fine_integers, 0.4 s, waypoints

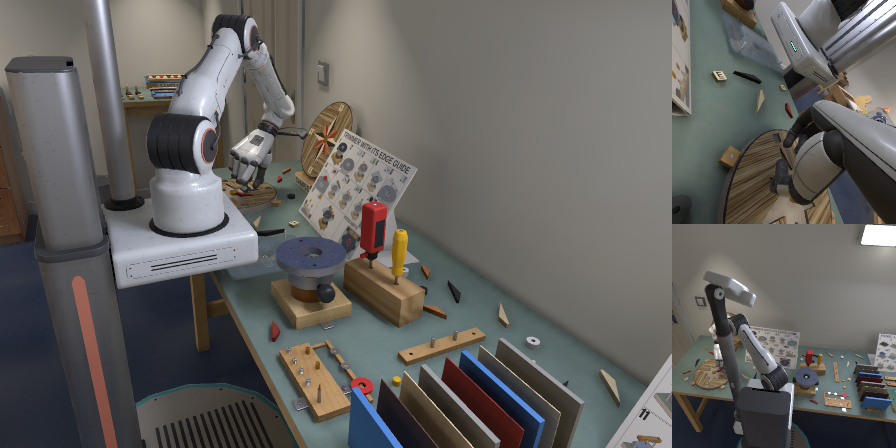R 332 424 872, -18 11 -98, -74 -67 6, 12, tips 24 42 155, 25 90 156, 9 62 105, -14 57 93, -30 55 84. Base. Camera -111 -1015 1434, 43 80 -41, 89 -45 4
33152,42383,87178,-28264,12631,3247,1239,2407,4247,15453,2492,9048,15627,894,6184,10502,-1366,5680,9313,-3002,5527,8405,0,0,0

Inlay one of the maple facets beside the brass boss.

36971,29471,91095,-29768,10047,2444,1187,2419,4233,15448,2491,9024,15614,889,6150,10480,-1366,5676,9385,-3023,5507,8345,-10,0,-1
